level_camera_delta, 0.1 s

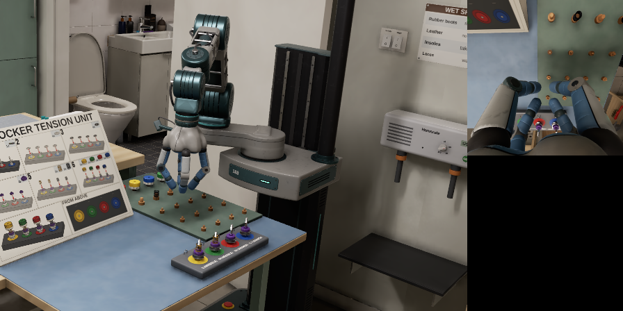R -82 601 1597, 0 100 -1, 99 1 14, 29, tips 0 -24 157, 24 0 158, 0 24 157, -24 0 158. Base. Camera 722, 3 31 95, 100 -9 0

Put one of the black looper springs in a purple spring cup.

R475500548501500500501t500500500i501500500m500500500r500500500 B500500500
